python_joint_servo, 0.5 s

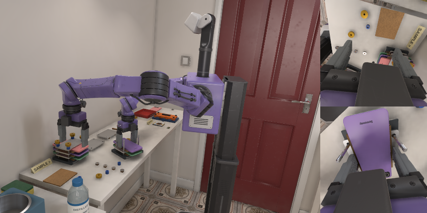R joints 84 0 84 86 -64 -101 -25, 402 116 55, 0 0 -100, 60 80 0, 84. L joints 128 55 44 85 -39 -95 126, 549 390 166, 0 0 -100, 98 -19 0, 94. Torso joints 739. Base. Camera 123 1192 566, 11 -96 -27, -99 -13 6
right.servo_j([1.466, -0.006, 1.474, 1.509, -1.122, -1.768, -0.431])
right.gripper.move(0.084)
left.servo_j([2.228, 0.960, 0.764, 1.479, -0.688, -1.650, 2.203])
left.gripper.move(0.094)
torso.move(0.739)
base.move(0.000, 0.000, 0.000)

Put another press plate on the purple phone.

right.servo_j([1.556, 0.004, 1.515, 1.534, -1.008, -1.828, -0.397])
left.servo_j([2.230, 0.961, 0.764, 1.479, -0.686, -1.653, 2.204])
torso.move(0.738)
